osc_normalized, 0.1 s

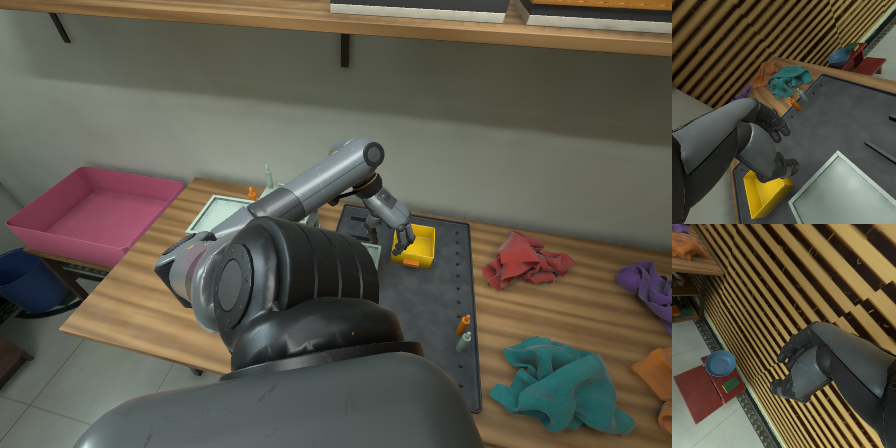R 380 -562 336, 0 3 -100, 100 6 0, 28, tips 17 24 124, 25 69 125, 6 68 125, -13 41 67. L 261 550 185, 2 0 -100, -80 60 -2, 38, tips 17 -20 123, 26 -74 125, 6 -74 124, -13 -40 67. Base. Head 80 45. Camera 64 80 749, 12 69 -71, 99 -17 0

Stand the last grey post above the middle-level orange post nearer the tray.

[0.000, 0.000, 0.000, 0.000, 0.000, 0.000, 0.43, 0.000, 0.000, 0.000, 0.000, 0.000, 0.000, 0.000, 0.000, 0.000, 0.000, 0.000, 0.000, 0.087, -0.111, -0.036, -0.001, -0.004, -0.051, 0.21, 0.000, 0.000, 0.000, 0.000, 0.000, 0.000, 0.000, 0.000, 0.000, 0.000, 0.000, 0.000, 0.000, 0.000, 0.000, 0.000, 0.000]
